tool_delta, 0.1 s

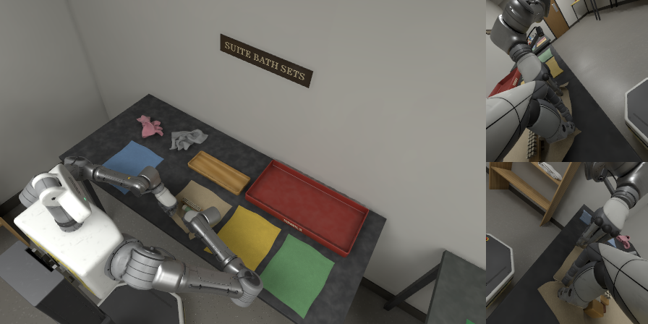R -171 1416 742, 0 100 1, -83 -1 55, 1, tips 16 37 134, 18 60 136, 7 47 80, -11 43 71. L -284 1392 809, 0 100 0, -83 1 56, 0, tips 17 -44 133, 20 -59 134, 7 -49 67, -11 -47 60. Base. Camera 1433, 4 77 64, 100 -6 0

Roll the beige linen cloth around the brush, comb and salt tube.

R501498505501500500499t501505500i500498499m500500499r500500500 L500500500t502483493i501516493m500500500r500500500 B500500500
